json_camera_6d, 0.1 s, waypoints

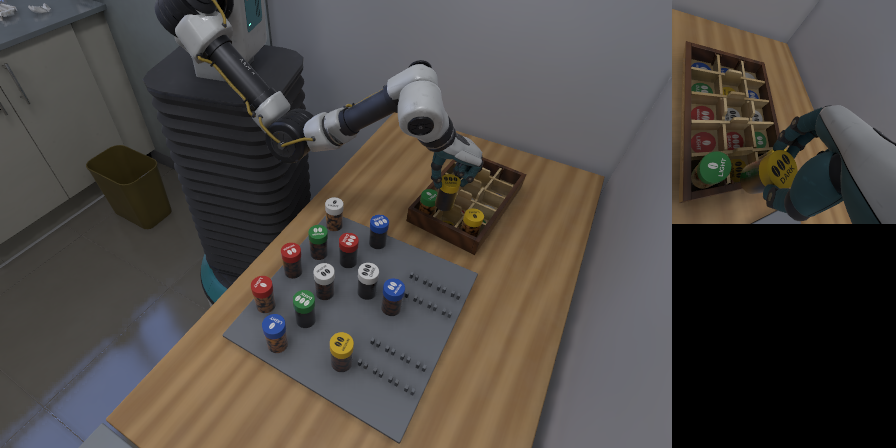R 240 -91 899, 1 69 73, 96 -21 20, 35, tips 15 21 124, 24 71 125, 6 72 125, -10 42 56, -22 42 51. Base. Camera 757, 0 -69 -72
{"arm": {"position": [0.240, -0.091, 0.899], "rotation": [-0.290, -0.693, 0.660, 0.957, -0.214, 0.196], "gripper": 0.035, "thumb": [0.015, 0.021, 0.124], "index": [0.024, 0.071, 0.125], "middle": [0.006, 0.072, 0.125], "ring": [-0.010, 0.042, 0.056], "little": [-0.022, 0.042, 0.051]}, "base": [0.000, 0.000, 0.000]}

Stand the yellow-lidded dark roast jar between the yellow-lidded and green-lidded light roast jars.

{"arm": {"position": [0.260, -0.103, 0.909], "rotation": [-0.305, -0.686, 0.660, 0.952, -0.224, 0.208], "gripper": 0.021, "thumb": [0.016, 0.033, 0.122], "index": [0.023, 0.065, 0.124], "middle": [0.006, 0.065, 0.123], "ring": [-0.011, 0.042, 0.056], "little": [-0.022, 0.042, 0.051]}, "base": [0.000, 0.000, 0.000]}
